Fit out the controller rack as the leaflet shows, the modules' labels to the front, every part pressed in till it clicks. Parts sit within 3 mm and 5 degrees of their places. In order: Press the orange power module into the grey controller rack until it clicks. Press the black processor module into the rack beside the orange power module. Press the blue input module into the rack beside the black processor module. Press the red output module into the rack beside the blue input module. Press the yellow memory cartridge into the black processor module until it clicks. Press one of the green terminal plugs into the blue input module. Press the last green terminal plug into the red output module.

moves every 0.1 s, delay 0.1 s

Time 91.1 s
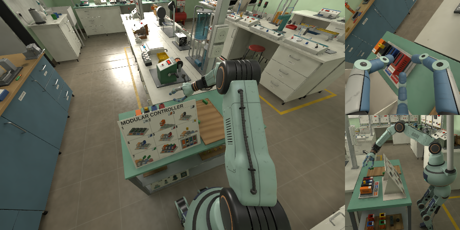C551 R505643414417554515555575536042t500471646i525515647m475515646e550557334

R555500519506506495500
R553500518504506490500
R547499516502505484500
R542498515500504479500
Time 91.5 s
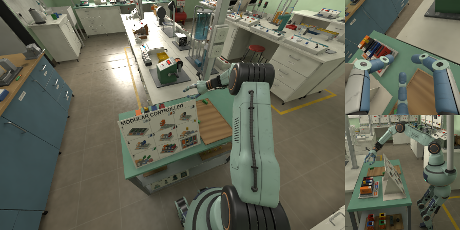C551 R529643422423558526564567537042t500471646i525515647m475515646e561559334

R535499513497504475500
R532499513495504472500
R529500512494504471500
R529504513493503472500
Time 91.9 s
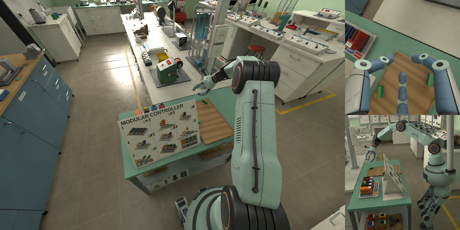C551 R547643428449582527585542532042t500471646i525515647m475515646e561556333

R530511513492503473500
R531522513493503477500
R529533512495502482500
R523540509496502488500
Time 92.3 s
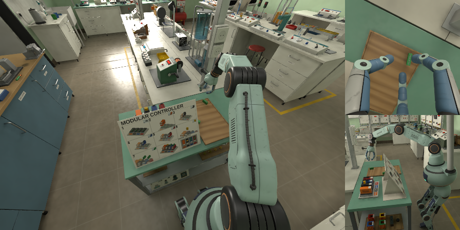C551 R562648433485597519596510525042t500471646i525515647m475515646e558565338

R515540506498501494500
R507532503500500497500
R503520501
R500510500
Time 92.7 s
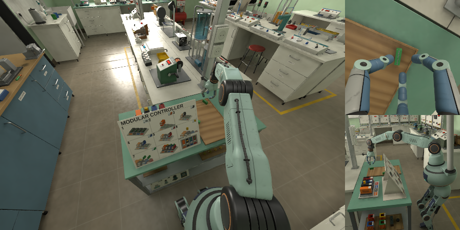C551 R569664435496599515597500523042t500471646i525515647m475515646e559580342

R500504500
hold
hold
R499500500500498499500
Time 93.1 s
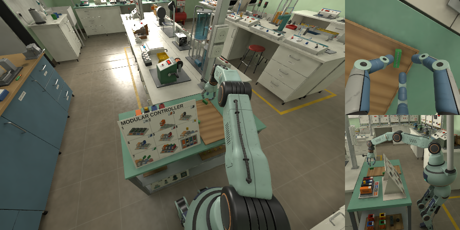C551 R570667435496599515597500524042t500471646i525515647m475515646e559581343

R498501499499494498500
R498502498499489497500
R497502498498485496500
R497504498498484496500
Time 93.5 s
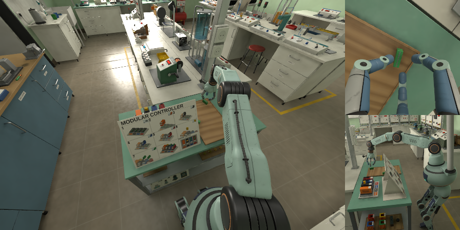C551 R569668435498599514594497535042t500471646i525515647m475515646e558582343

R497507498498485496500
R498511499499490497500
R499515499499494498500
R499516499
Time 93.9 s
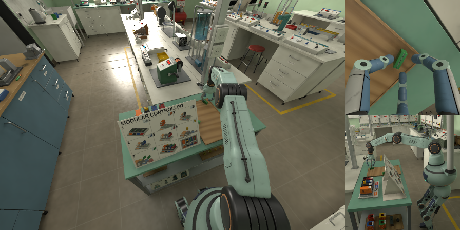C551 R568671434501599511585493552042t500471646i525515647m475515646e557584344

R500514500
R500510500
R500506500
hold
